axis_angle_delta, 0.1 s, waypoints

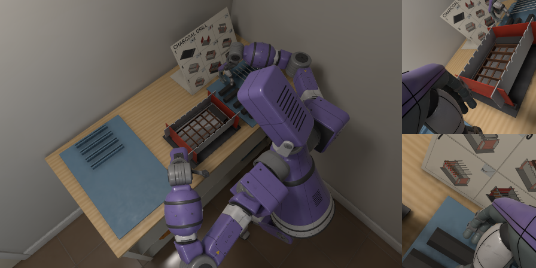R 561 -241 81, -43 0 -90, 90 -1 -43, 41, tips 15 19 124, 24 75 125, 7 75 125, -10 40 66. L 319 292 252, 0 0 -100, -82 57 0, 28, tips 15 -25 125, 23 -68 126, 6 -68 126, -10 -40 66. Base. Camera 18 505 1222, 32 -33 -89, -69 -72 1

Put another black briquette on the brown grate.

right position: 0.1 0.0 -0.5; rotation: -0.17 -0.72 0.67 0.4; gripper: 4.1; thumb: 0.0 0.0 0.0; index: 0.0 0.0 0.0; middle: 0.0 0.0 0.0; ring: 0.0 0.0 0.0
left position: 0.1 -0.1 0.0; rotation: -0.55 -0.53 -0.64 0.4; gripper: 2.8; thumb: 0.0 0.1 0.0; index: 0.0 0.0 0.0; middle: 0.0 0.1 0.0; ring: 0.0 0.0 0.0
base: 0.0 0.0 0.0
